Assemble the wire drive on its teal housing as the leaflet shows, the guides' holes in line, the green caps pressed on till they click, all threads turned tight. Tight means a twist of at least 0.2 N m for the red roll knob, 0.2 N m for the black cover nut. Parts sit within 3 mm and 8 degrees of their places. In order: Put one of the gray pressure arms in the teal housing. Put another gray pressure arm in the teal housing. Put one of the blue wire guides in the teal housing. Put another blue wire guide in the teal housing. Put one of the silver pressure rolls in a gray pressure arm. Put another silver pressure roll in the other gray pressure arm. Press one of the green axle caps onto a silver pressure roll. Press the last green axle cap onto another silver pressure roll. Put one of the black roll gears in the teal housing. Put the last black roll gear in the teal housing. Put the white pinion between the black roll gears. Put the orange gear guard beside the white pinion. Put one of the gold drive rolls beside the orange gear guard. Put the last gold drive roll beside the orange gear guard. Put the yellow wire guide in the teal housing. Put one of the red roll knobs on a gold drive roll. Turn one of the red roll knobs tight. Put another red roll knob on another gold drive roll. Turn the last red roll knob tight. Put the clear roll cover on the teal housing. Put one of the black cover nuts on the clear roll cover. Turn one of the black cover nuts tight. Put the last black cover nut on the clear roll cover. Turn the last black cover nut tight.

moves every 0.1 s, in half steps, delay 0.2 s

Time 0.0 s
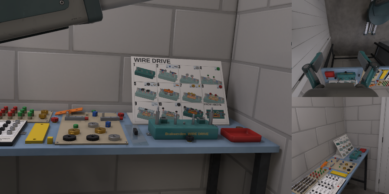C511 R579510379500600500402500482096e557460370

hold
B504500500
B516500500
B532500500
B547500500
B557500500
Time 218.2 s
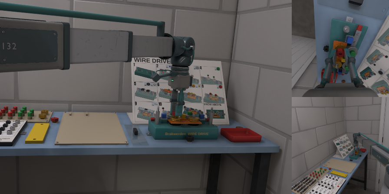C511 R533561510500600500468500595023e517504491

R500500500500636500500
R500500500500638500500
R500500500500638500500
R500500500500638500500
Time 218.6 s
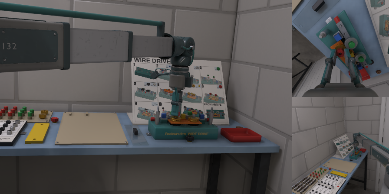C511 R533561510500600500547500588023e517504491

R500500500500636500500
R500500500500636500500
R500500500500638500500
R500500500500630500500
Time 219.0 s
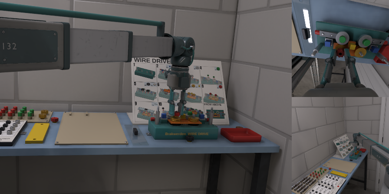C511 R533561510500600500596500527023e517505491

R500500500500594500500
hold
hold
hold
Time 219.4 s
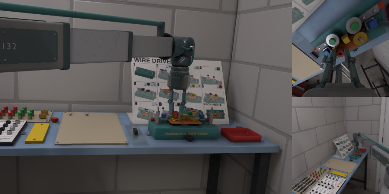C511 R533561510500600500592500460023e517505491

hold
R500500500500484500510
R500500500500464500506
R500500500500428500500
R500500500500396500500
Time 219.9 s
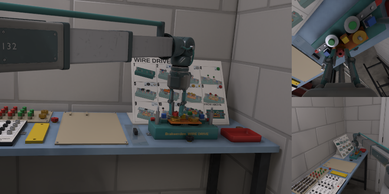C511 R533561510500600500592500461023e517505491

R500500500500374500500
R500500500500366500500
R500500500500364500500
R500500500500362500500
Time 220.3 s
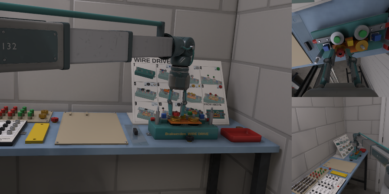C511 R533561510500600500598500520029e517505491

R500500500500362500500
R500500500500362500500
R500500500500362500500
R500500500500362500500
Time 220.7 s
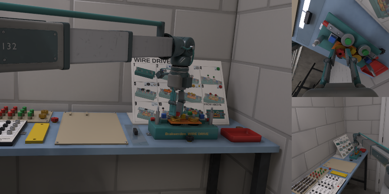C511 R533561510500600500562500579029e517505491

R500500500500364500500
R500500500500364500500
R500500500500364500500
R500500500500362500500
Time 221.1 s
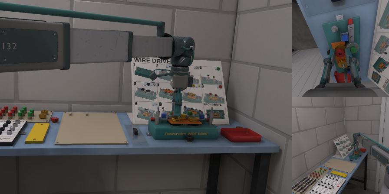C511 R533561510500600500476500597029e517505491

R500500500500362500500
R500500500499362498500
R500500500499364498500
R500500500500364500500
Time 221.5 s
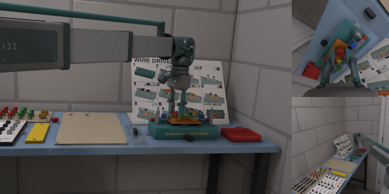C511 R533561510500600500419500558029e517505491

R500500500500364500500
R500500500500362500500
R500500500500362500500
R500500500500362500500
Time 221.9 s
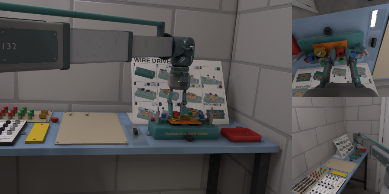C511 R533561510500600500402500482029e517505491

R500500500500362500500
R500500500500362500500
R500500500500364500500
R500500500500364500500
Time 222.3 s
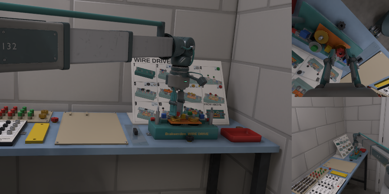C511 R533561510500600500455500411029e517505491

R500500500500364500500
R500500500500370500500
R500500500500408500500
R500500500500450500500
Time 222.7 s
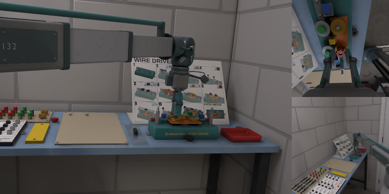C511 R533561510500600500523500403029e517505491

hold
hold
hold
R500500500500516500471
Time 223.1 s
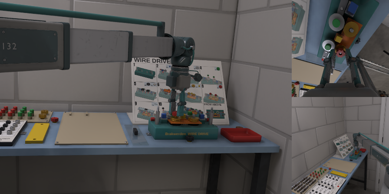C511 R533561510500600500560500420029e517505491

R500500500500536500500
R500500500500574500500
R500500500500604500500
R500500500500628500500
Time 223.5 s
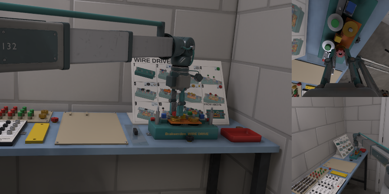C511 R533561510500600500554500416023e517505491

R500500500500634500500
R500500500500638500500
R500500500500638500500
R500500500500638500500
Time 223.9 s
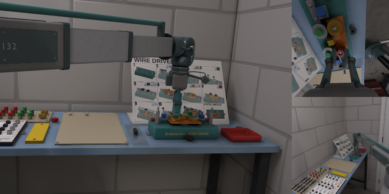C511 R533561510500600500490500400023e517505491

R500500500500636500500
R500500500500636500500
R500500500500638500500
R500500500500638500500
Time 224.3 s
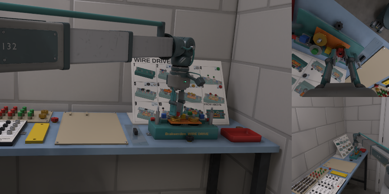C511 R533561510500600500421500438023e517505491

R500500500500638500500
R500500500500638500500
R500500500500638500500
R500500500500636500500
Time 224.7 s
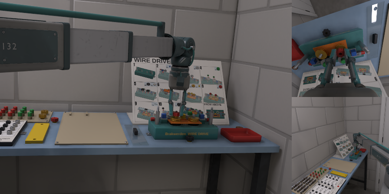C511 R533561510500600500401500514023e517505491

R501500502500636500500
R501500502500636500500
R500500500500638500500
R500500500500638500500
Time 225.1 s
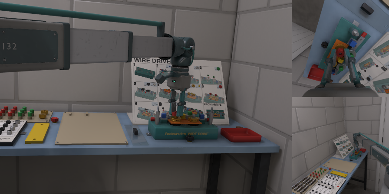C511 R533561510500600500442500581023e517505491

R500500500500638500500
R500500500500638500500
R500500500500638500500
R500500500500638500500
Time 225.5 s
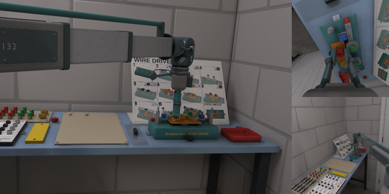C511 R533561510500600500528500596023e517505491

R500500500500638500500
R500500500500636500500
R500500500500636500500
R500500500500636500500
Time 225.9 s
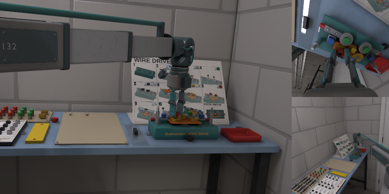C511 R533561510500600500584500554023e517505491

R500500500500630500500
R500500500500594500500
hold
hold
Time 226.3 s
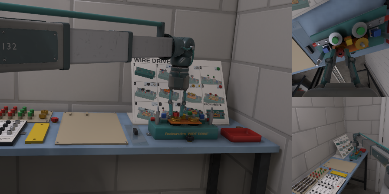C511 R533561510500600500595500469023e517505491

hold
hold
R500500500500484500510
R500500500500464500506
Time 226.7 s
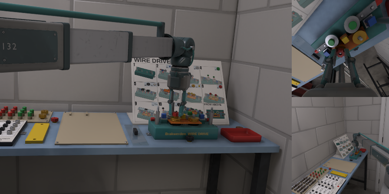C511 R533561510500600500590500457023e517505491

R500500500500428500500
R500500500500398500500
R500500500500376500500
R500500500500368500500
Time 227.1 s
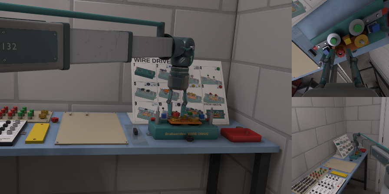C511 R533561510500600500598500482030e517505491

R500500500500366500500
R500500500500366500500
R500500500500366500500
R500500500500366500500
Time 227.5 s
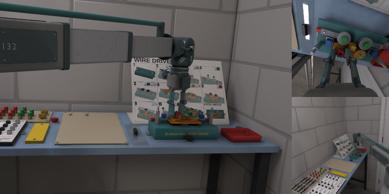C511 R533561510500600500583500555029e517505491

R500500500500364500500
R500500500500364500500
R500500500498364501500
R500500500498366501500
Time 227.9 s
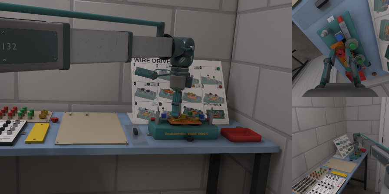C511 R533561510500600500519500598029e517505491

R500500500500366500500
R500500500500366500500
R500500500500366500500
R500500500500366500500
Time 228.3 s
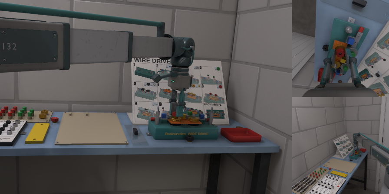C511 R533561510500600500436500576029e517505491

R500500500500364500500
R500500500500364500500
R500500500500364500500
R500500500500366500500
